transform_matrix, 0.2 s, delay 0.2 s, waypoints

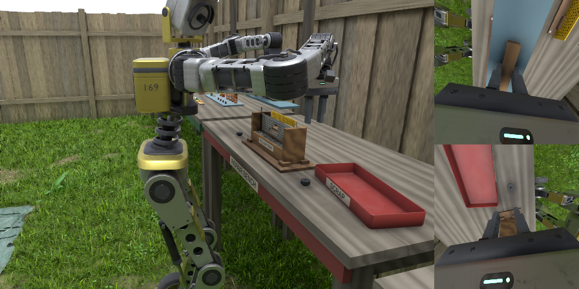R 409 -227 192, 0 0 -100, -99 -16 0, 31. L 379 137 206, 0 0 -100, 99 17 0, 21. Base. Camera 16 -1108 404, 11 95 -30, 99 -12 0
right matrix: 0.164 -0.986 -0.004 0.409 -0.986 -0.164 0.001 -0.227 -0.002 0.004 -1.000 0.192; gripper: 0.031
left matrix: -0.166 0.986 0.001 0.379 0.986 0.166 -0.001 0.137 -0.002 0.001 -1.000 0.206; gripper: 0.021
base: 0.000 0.000 0.000

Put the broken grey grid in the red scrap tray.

right matrix: 0.165 -0.986 0.000 0.406 -0.986 -0.165 -0.003 -0.193 0.003 0.000 -1.000 0.193
left matrix: -0.174 0.985 0.001 0.376 0.985 0.174 -0.001 0.204 -0.001 0.001 -1.000 0.205; gripper: 0.011
